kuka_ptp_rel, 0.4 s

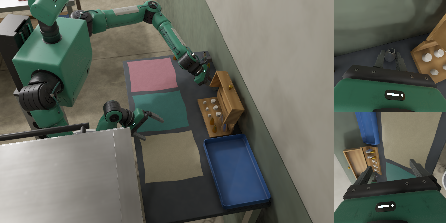R joints 21 14 -8 140 -156 109 -89, 528 -195 993, 68 24 -69, -60 -36 -71, 110. L joints 79 44 -95 94 35 -50 67, 774 233 880, 74 -6 -67, -9 -100 -2, 30. Torso joints 608. Base. Camera 751 -1061 2126, -12 65 -75, 99 17 0

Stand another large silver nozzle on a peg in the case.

L: PTP_REL {A1 0.76, A2 0.88, A3 0.38, A4 1.76, A5 0.71, A6 -1.18, A7 -0.28}
L: GRIP(26.9)
